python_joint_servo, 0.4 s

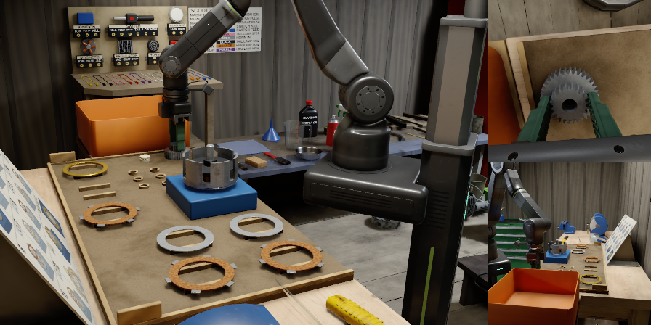R joints -27 42 91 0 47 -24, 517 160 928, 0 0 -100, -77 63 0, 42. Torso joints 500. Base. Camera -251 1359 1357, 41 -86 -32, -90 -43 2
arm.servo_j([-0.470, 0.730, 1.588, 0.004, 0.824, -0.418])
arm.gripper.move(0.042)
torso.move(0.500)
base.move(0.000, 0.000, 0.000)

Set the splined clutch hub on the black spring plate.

arm.servo_j([-0.476, 0.695, 1.591, 0.000, 0.850, -0.410])
arm.gripper.move(0.036)
